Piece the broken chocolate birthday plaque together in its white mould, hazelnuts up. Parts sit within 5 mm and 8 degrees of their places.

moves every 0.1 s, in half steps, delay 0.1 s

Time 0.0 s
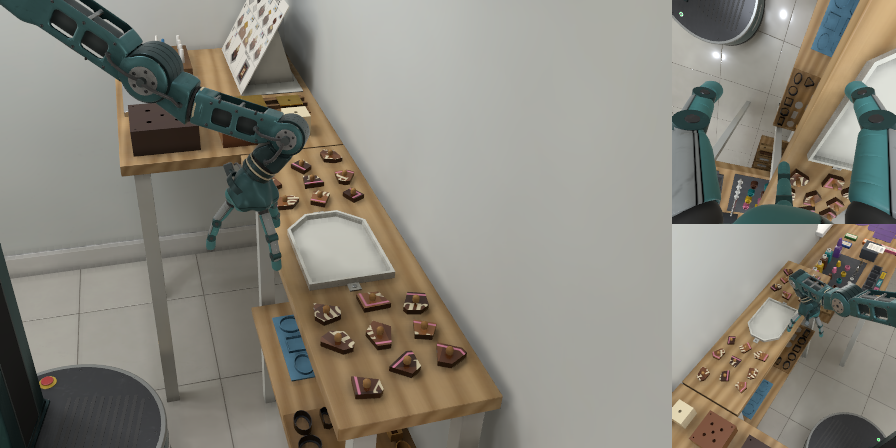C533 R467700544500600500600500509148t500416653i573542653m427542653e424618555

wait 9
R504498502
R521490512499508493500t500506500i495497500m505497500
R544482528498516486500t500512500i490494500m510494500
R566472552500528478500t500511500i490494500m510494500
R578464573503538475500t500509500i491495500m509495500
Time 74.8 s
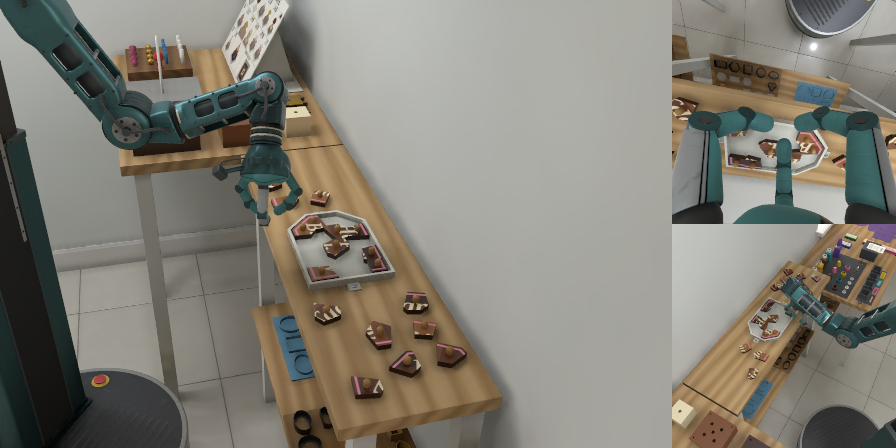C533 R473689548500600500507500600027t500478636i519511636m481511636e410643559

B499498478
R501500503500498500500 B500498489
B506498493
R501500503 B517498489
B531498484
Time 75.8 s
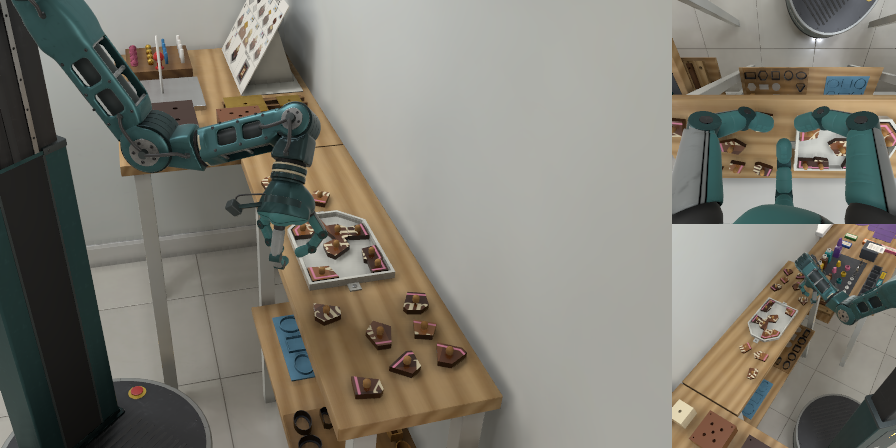C533 R488689513500600500526500597027t500478636i519511636m481511636e428644536

B568499463
B566499462
B560500464
B552500469
B541501475
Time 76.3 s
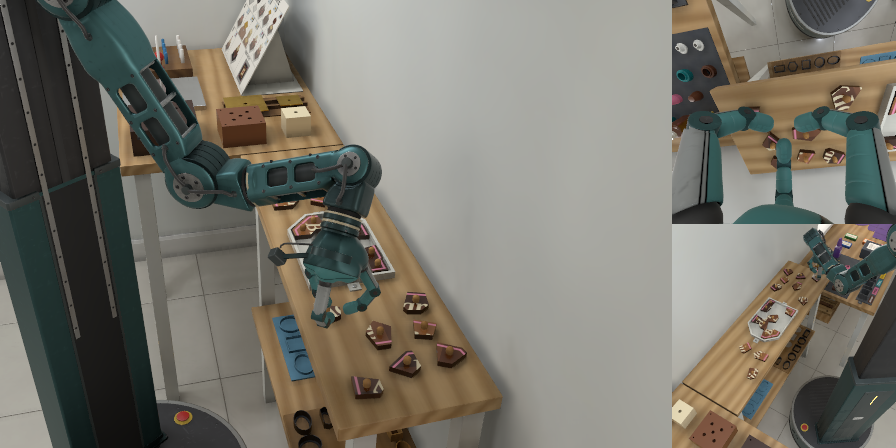C533 R508689475500600500540500592027t500478636i519511636m481511636e452644507

B528501481
B515501490
hold
hold
hold
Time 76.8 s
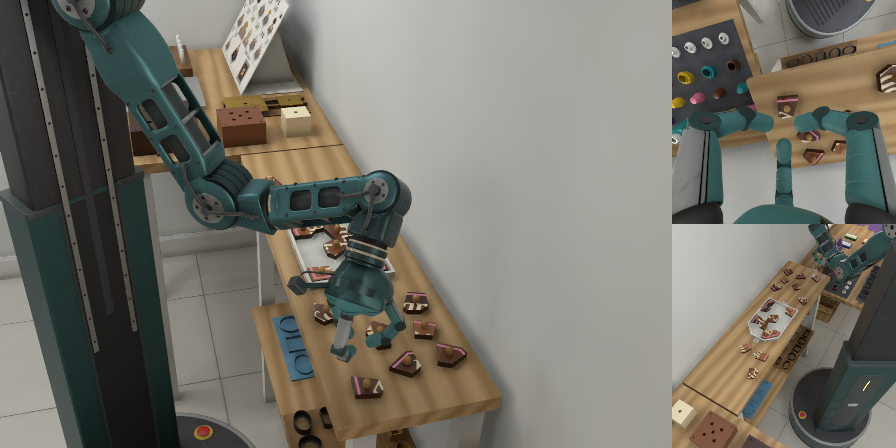C533 R515689460500600500545500589027t500478636i519511636m481511636e461643495

hold
hold
hold
hold
hold
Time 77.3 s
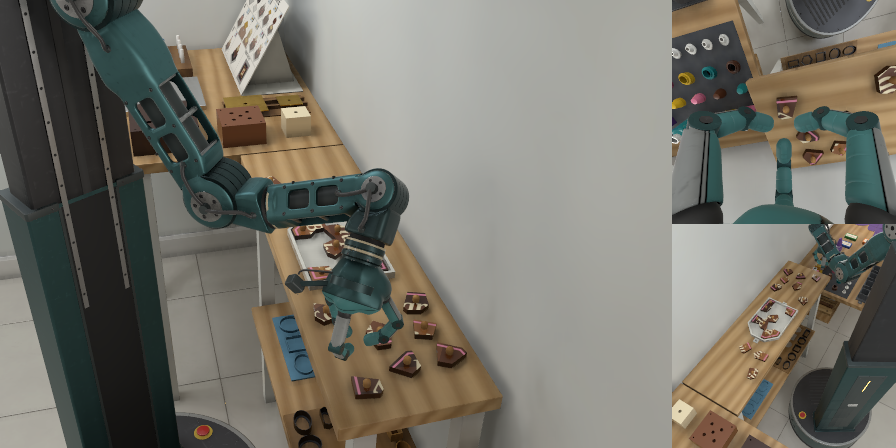C533 R514689460500600500545500589027t500478636i519511636m481511636e460644496

hold
R517508506500504500500 B500500500
R533524509500506500500
R533556509500506500500
R522584506
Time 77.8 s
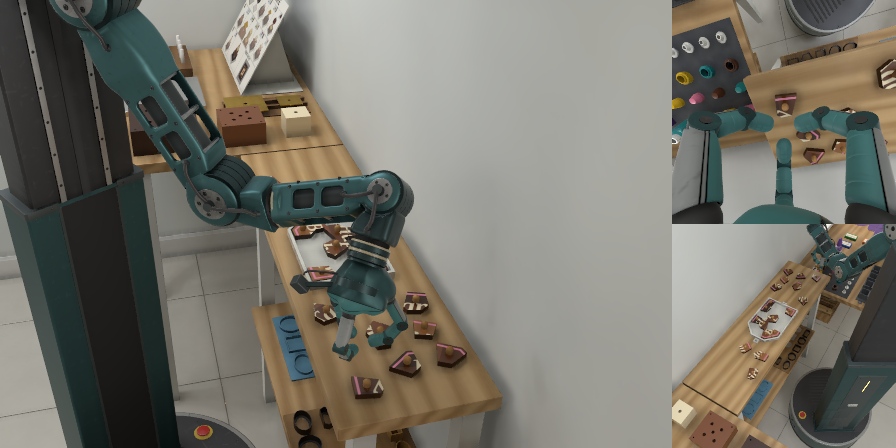C533 R517691461500600500547500588027t500478636i519511636m481511636e463642495

R509582504
R502558501
R499530502
R500514500
hold
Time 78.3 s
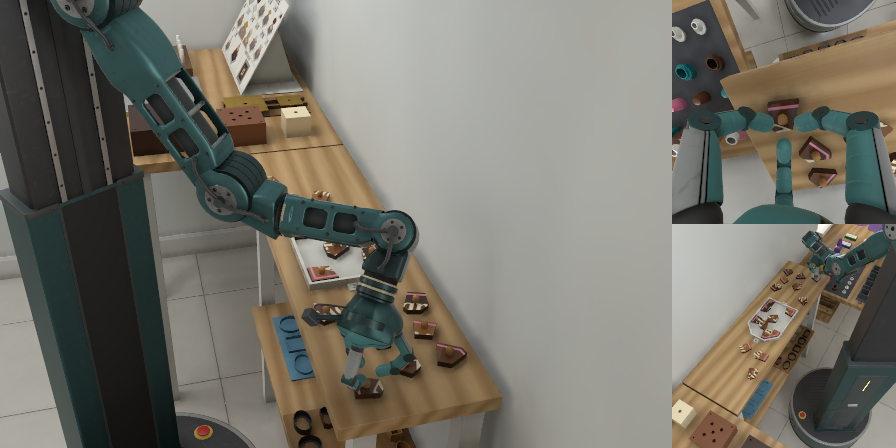C533 R520707462500600500548500588027t500478636i519511636m481511636e466640495

hold
hold
R498510499t500506501i496498501m504498501
R498520499i491495501m509495501
R501524498t500505500m506497500
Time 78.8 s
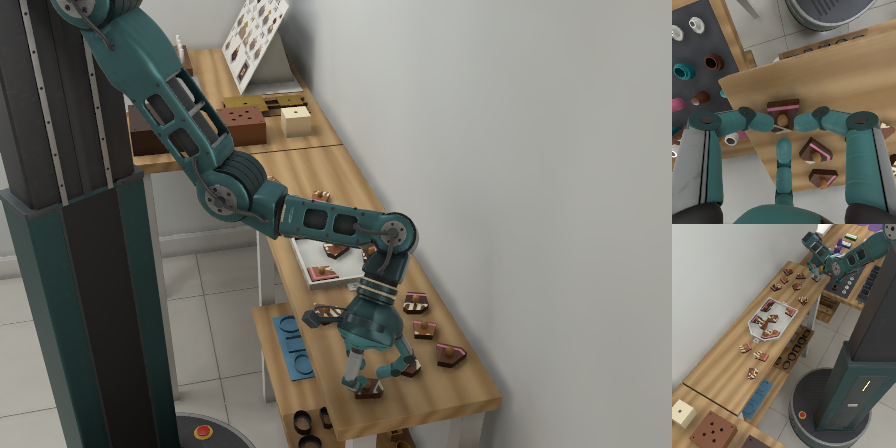C533 R520708462500600500548500588025t500479636i518511636m482511636e466640495

R503520499t500504500i495497500m505497500
R503514499t500504499i497498499m503498499
R500508500t500504500i499499499
Rt500500499i496498498m503498498
Rt500503497i492495494m507496495
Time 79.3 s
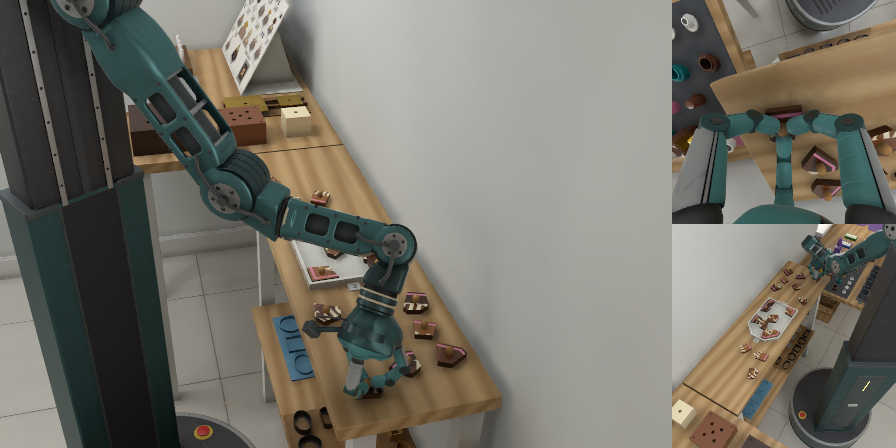C533 R520713462500600500548500588010t500486637i511506637m489507637e467639495

Rt500505495i489494492m510494492
R500498500i491495493m509495493
R499476502500498500500t500505497i492495494m508496494
R500452513500490500500m508496495
R501446547500464500500t500504498
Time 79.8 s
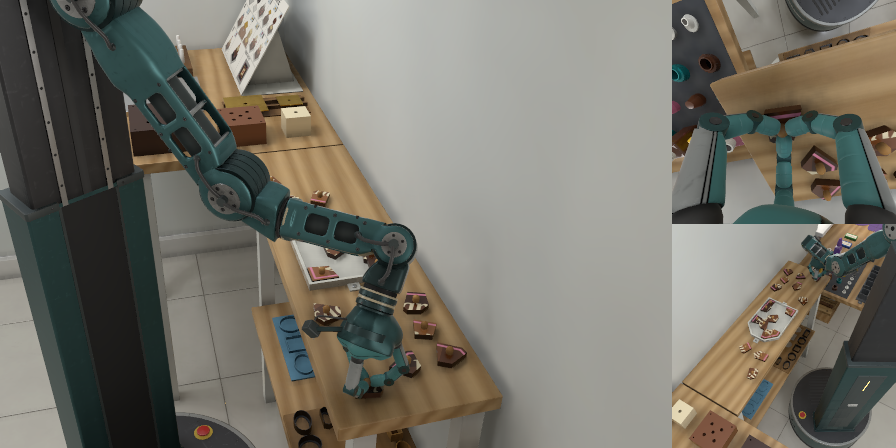C533 R520711462500600500548500588008t500486635i509505636m490506636e466640495

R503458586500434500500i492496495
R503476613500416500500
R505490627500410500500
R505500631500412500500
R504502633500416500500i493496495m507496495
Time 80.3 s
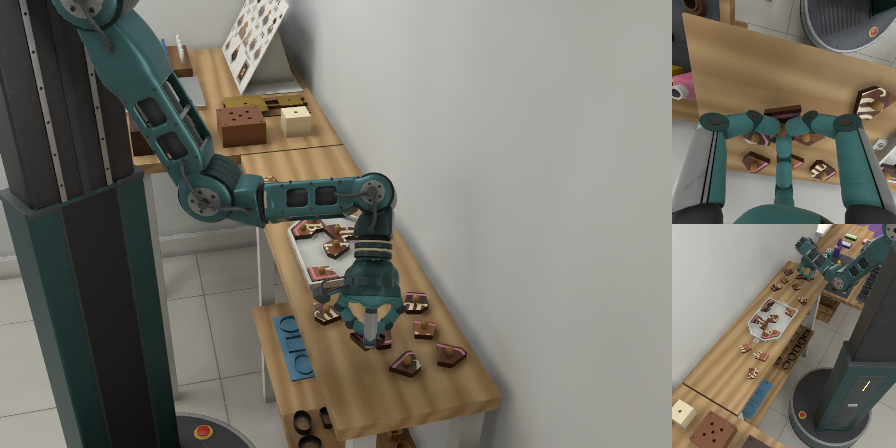C533 R521702484500600500495500600008t500486635i509505636m490506636e455647506

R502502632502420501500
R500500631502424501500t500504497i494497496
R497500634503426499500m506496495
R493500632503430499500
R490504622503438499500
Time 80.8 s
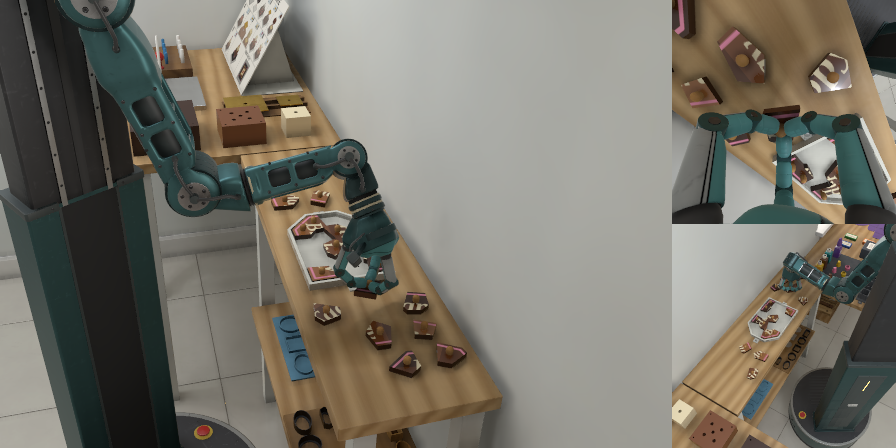C533 R522703517500600499431500572008t500485636i508505636m490506636e446650514

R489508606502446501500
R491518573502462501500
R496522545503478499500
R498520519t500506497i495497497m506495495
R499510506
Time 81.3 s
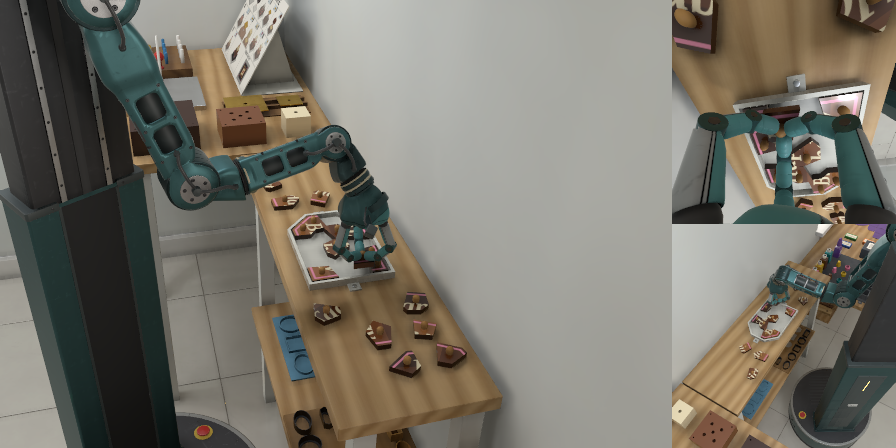C533 R519706541500600499408500538008t500485636i508505635m490506636e444650519

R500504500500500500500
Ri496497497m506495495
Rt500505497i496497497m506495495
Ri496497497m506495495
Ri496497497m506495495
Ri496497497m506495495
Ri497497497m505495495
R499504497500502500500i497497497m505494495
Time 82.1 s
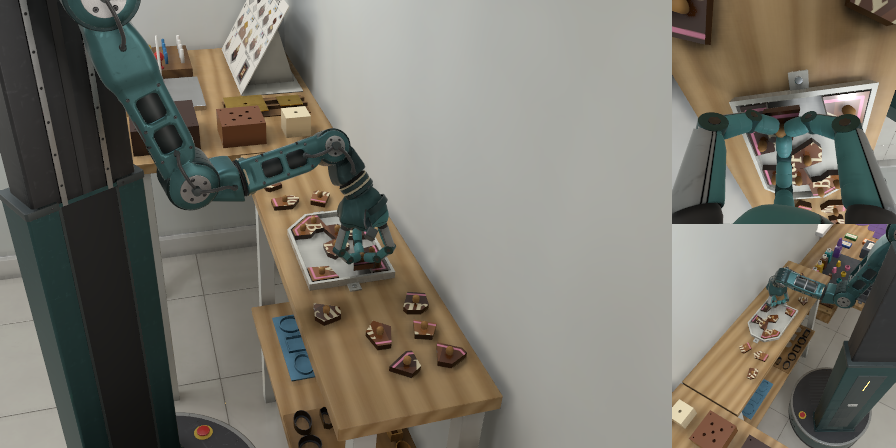C533 R519707542500600500407500538008t500485636i508505636m490506636e444650519

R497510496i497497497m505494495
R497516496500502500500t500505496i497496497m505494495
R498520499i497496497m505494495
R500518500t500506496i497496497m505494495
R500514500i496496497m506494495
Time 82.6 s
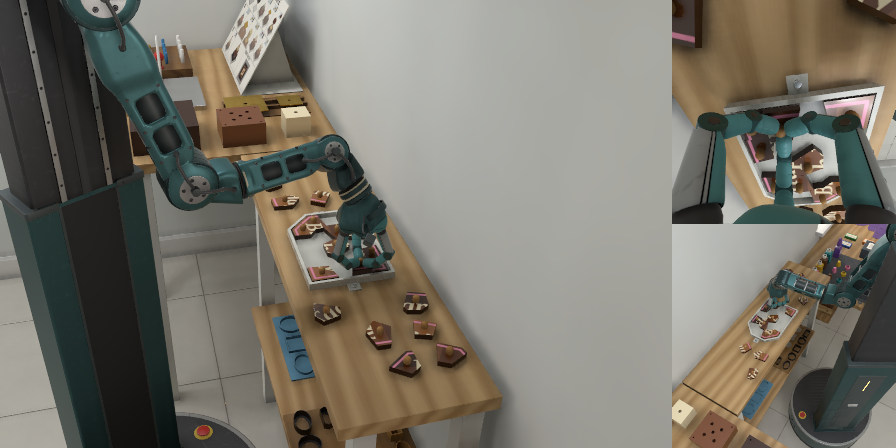C533 R519711541500600500408500539008t500485636i508505635m490506636e443650519

Ri496496497m506493494
Ri496496497m506493494
Ri496496497m506493494
R500502500i496496497m506493494
Ri496496497m506493494
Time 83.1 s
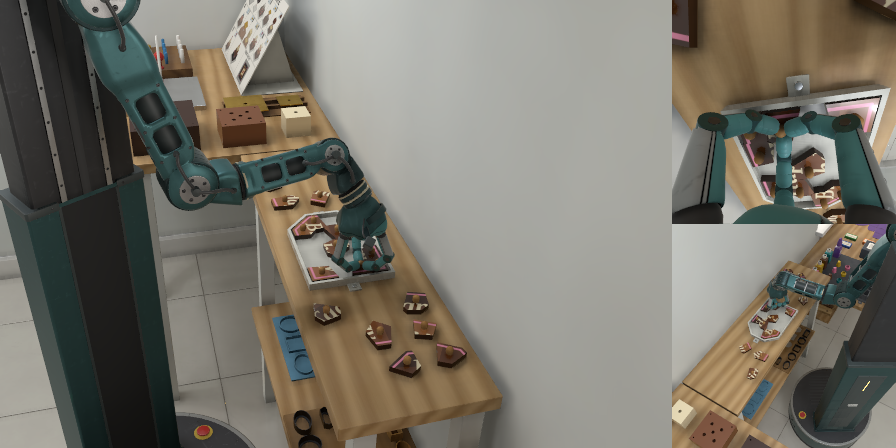C533 R519712541500600500408500539008t500485636i508505635m490506636e443650519

Rt500505497i497497498m505495496
Rt500502499i499499499m502498499
R500502500t500499500i501500500m499500500
R500500500t500499500i501501500m499501500
R500498500t500498500i502501500m498501500
R500492500t500498500i502501500m498501500
R500486500t500494500i506504500m494504500
R503470495500502500500t500494500i509505500m493504500
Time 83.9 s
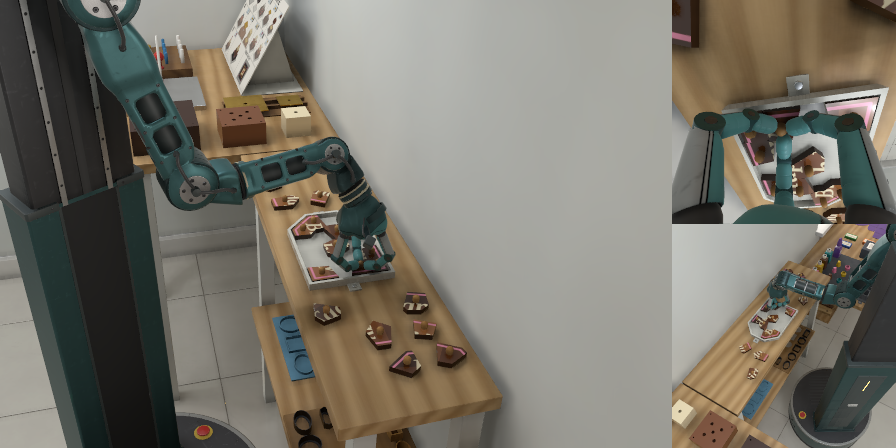C533 R519711541500600500408500539013t500482636i511506636m487507636e443650519

R511460483500504500500t500497501i508504501
R532466453500512500500m497502501
R552486421500520500500
R566496401500526500500
R568500397500526500500
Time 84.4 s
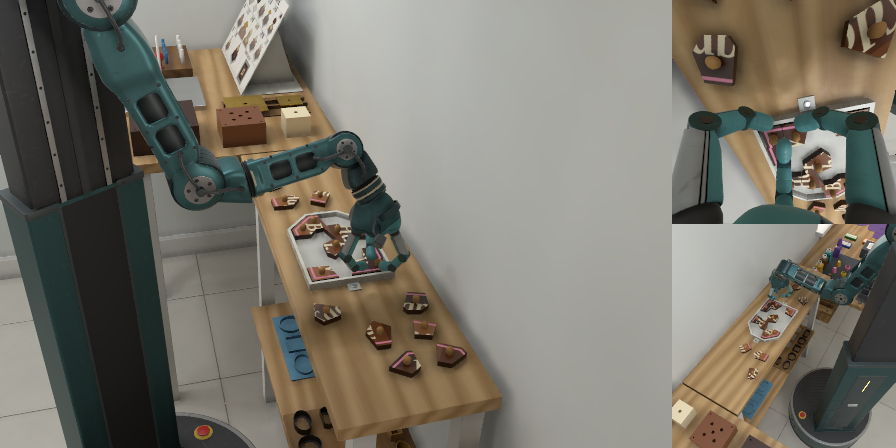C533 R526704530500600500412500548027t500478637i519511636m481511636e447650518

R569500396500526500500
R565500398500526500500
R559500406498526499500
R550502420498522499500
R536510444498516499500
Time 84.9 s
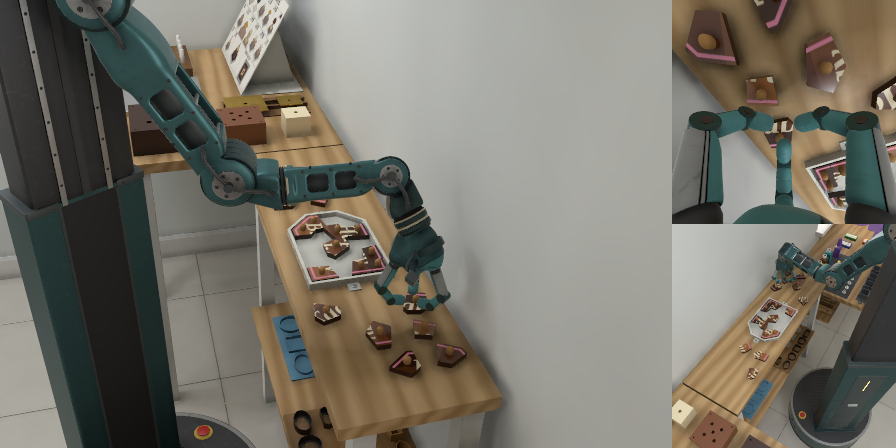C533 R543705505500600500425499567028t500478637i519511636m481511637e462643512

R522518468
R508516488498504499500
R502508496
R500502500
R500502500
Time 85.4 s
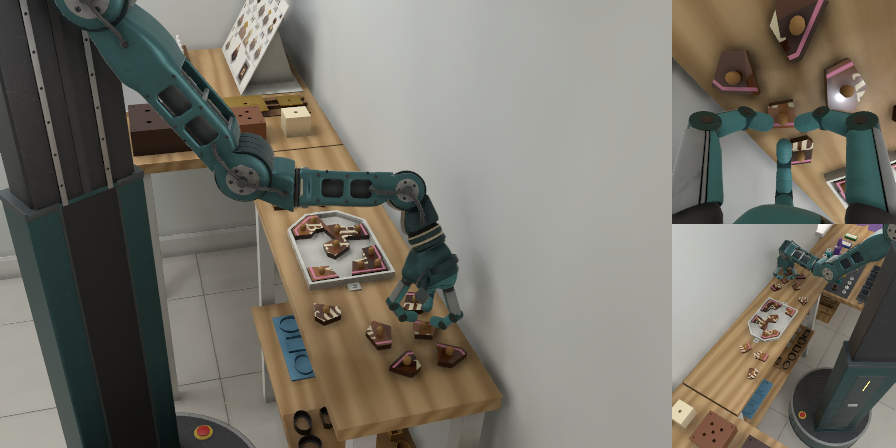C533 R547708498500600500430500571028t500478637i519511636m481511637e469639509

hold
hold
hold
R498510499t500507500i495497500m505497500
R498520499i491495500m509495500
R500524500i496497500m506496500
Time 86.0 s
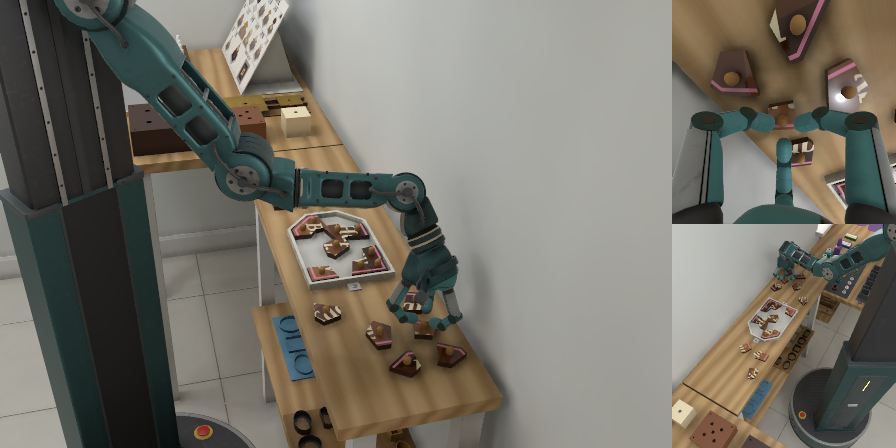C533 R547709498500600500430500571022t500481637i517510637m483510637e469639509

R502522501t500504500i495497500m505497500
R500516500t500504500m503498500
R500508500t500500499i498499499m502499499
Rt500502497i494497496m506497496
Rt500505495i490495492m510494492
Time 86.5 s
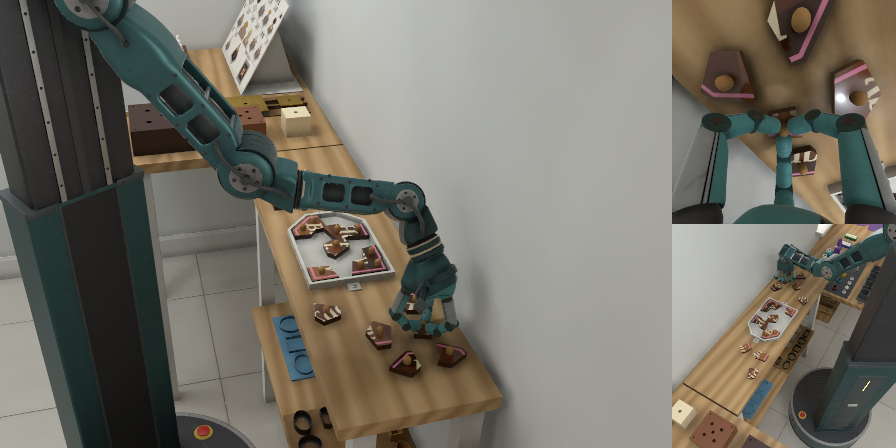C533 R547713498500600500430500571010t500486637i512507637m489506637e470638509

R501502498
R501496498i492495494m508495494
R496472498500504500500
R487448498501516498500
R472444498504544493500
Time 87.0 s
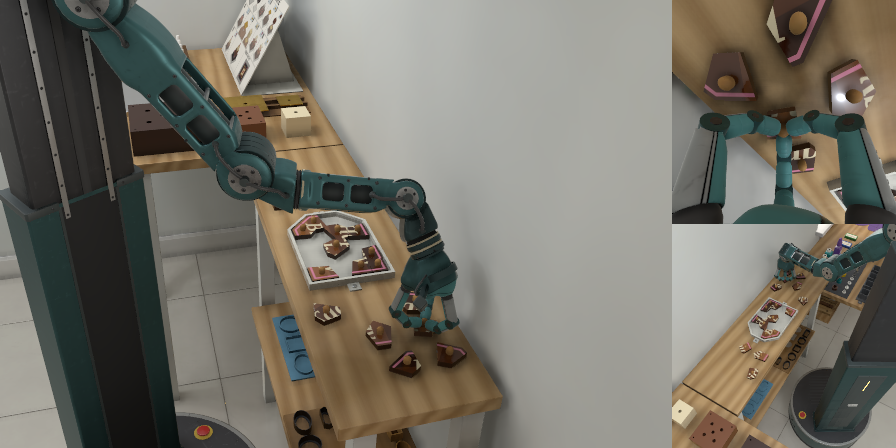C533 R547710498500600500431500572008t500487635i510506635m490506635e470639509

R458456500504572487500
R459474507508588479500
R470486516513590473500
R478492527519588469500
R482492536525586468500
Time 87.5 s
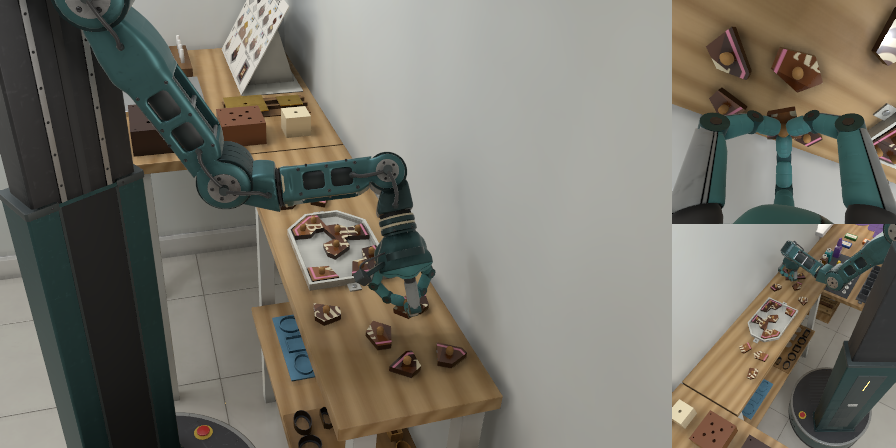C533 R538701500519598502490500599008t500487635i510506635m490506635e461644511

R484494546533584469500t500504498
R484494557538582472500
R484494565544580474500
R484494574549578477500
R479494583553576483500
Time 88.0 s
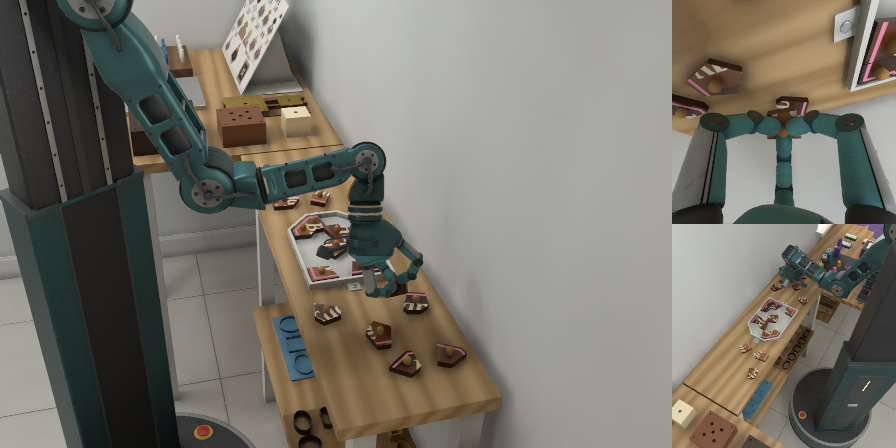C533 R535699514547588508554465577008t500487635i510506635m490506635e453648513

R471496588557576492500
R460498592559576502500
R452500594559574511500
R446500594557574516500
R443500590556576523500
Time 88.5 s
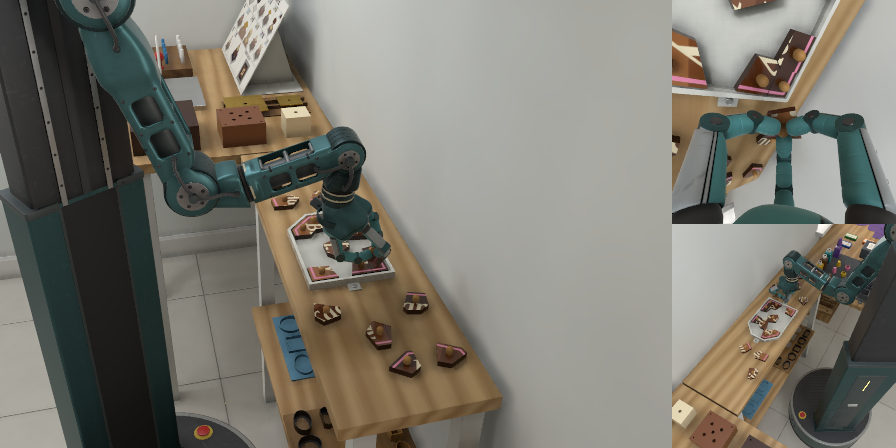C533 R526699537555582513583444505008t500487635i510506635m490506635e446650514

R436502582550576531500
R433504574543576539500
R431506564537576543500
R435506555532580544500
R437506543523582544500
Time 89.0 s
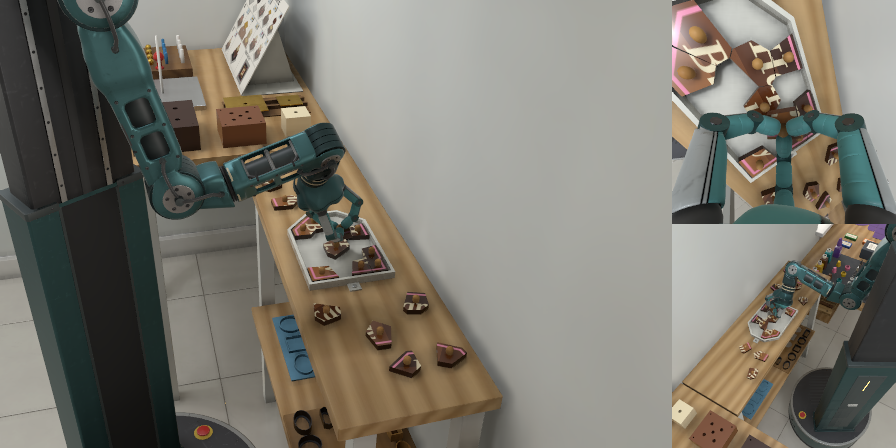C533 R508700556538592513572479434008t500487635i510506635m490506635e439652514

R440506536517584544500
R444508524508586542500
R453510515503586539500i493495495m507495495
R463510507499582533500i493495495m507495495
R473512505497574525500i493494495m507495495
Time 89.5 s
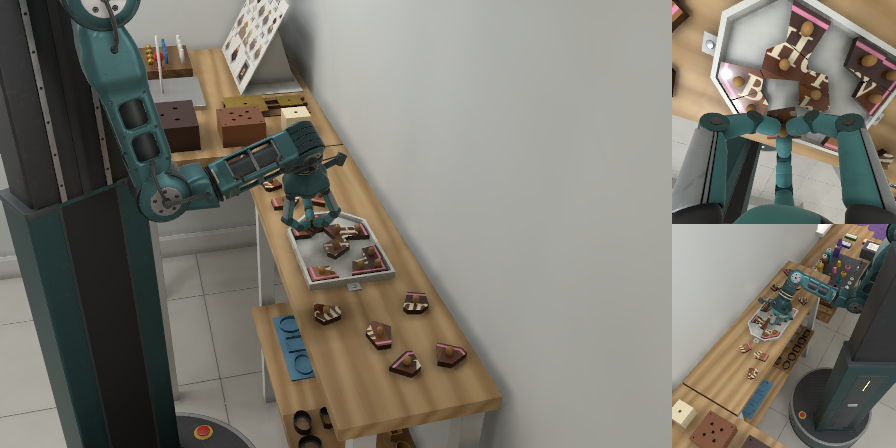C533 R494702563509600504509503400008t500487635i510506635m490506635e432653514

R488520503497556514500i493494494m507495494
R496526500497538505500i493494494m507495494
R500522500499520502500i493494494m507495495
R500510500i493494494m507495495
Ri493494494m507495495
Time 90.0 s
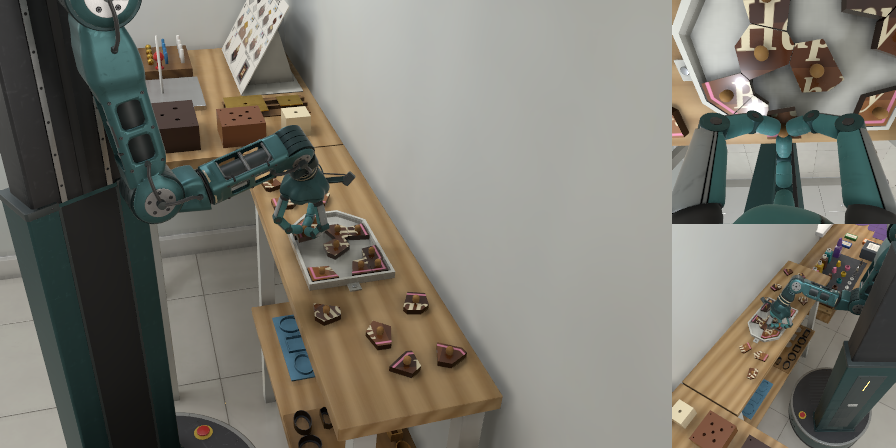C533 R491707563500600500471500404008t500487635i510506635m490506635e429654513

R500500500i493494494m507495494
Ri493494494m507495494
Ri493494494m507494494
Ri493494494m507494495
Ri493494494m507494495
R501502498i493494494m507494494
R501504498500498500500i493494494m507494494
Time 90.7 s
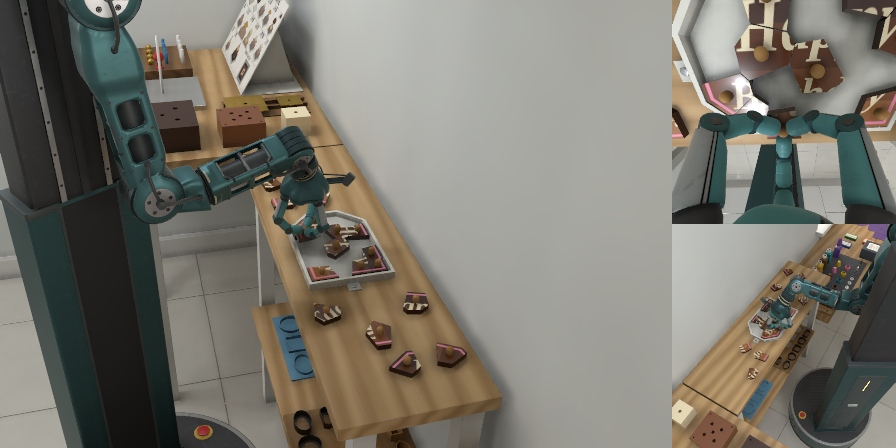C533 R491707563500600500472500404008t500487635i510506635m490506635e429654513

R501510498i493494494m506494494
R500516500500498500500i493494494m506494494
R500520500i493494494m506494494
R500518500i493494494m506494494
R500514500t500504498i493494494m507494494
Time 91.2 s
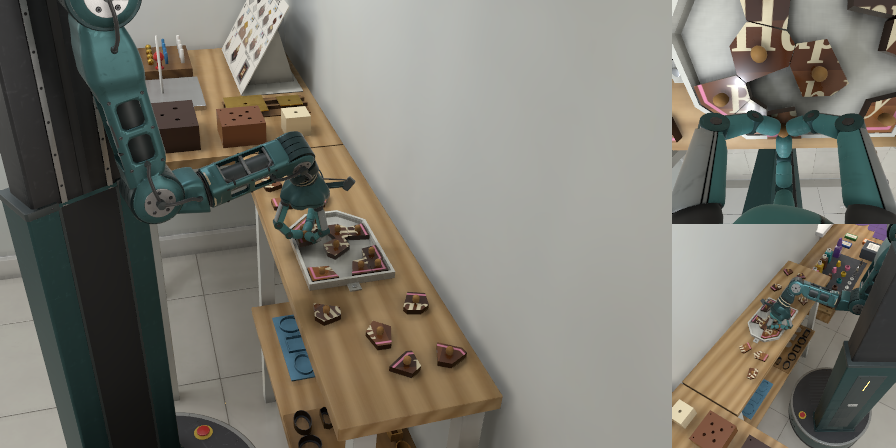C533 R491710563500600500473500404008t500487635i510506635m490506635e429654513

R500508500i493494494m507494495
Ri493494494m507494495
Ri493494494m507494495
Ri493494494m507494494
Rt500503499i495495496m505495496
Rt500501500i498498499m502498499
R500502500t500499500i501500500m499500500
R500500500t500499500i501501500
R500498500t500498500i502501500m498501500
R500494500t500497500i502501500m498501500
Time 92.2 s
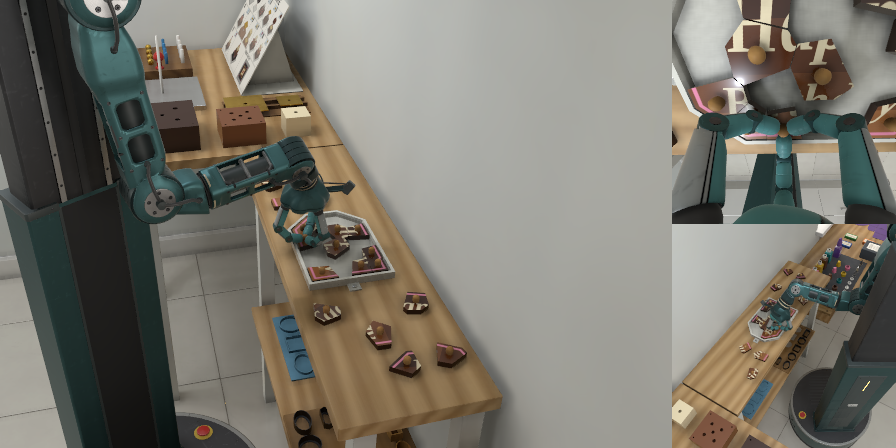C533 R491712563500600500473500404011t500485636i512507636m489506636e429654513

R499486502t500494500i505503500m494504500
R496470507500496500500t500494500i506504500m493504500
R492458521500492500500
R481466557500480500500i503502501m497502501
R468484593500466500500
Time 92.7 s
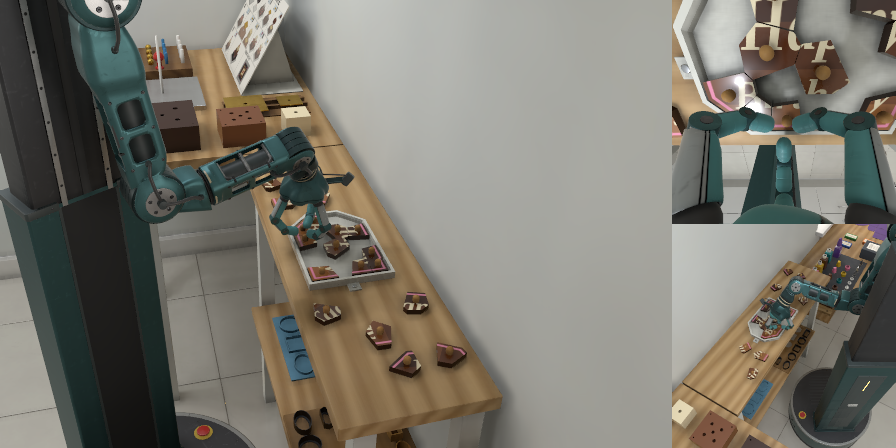C533 R491706565500600500475501403025t500479636i518510636m482510636e430654513

R459496616500458500500
R457500619500456500500t500500501
R457500621500454500500
R455500620500454500500
R453498619502452501500
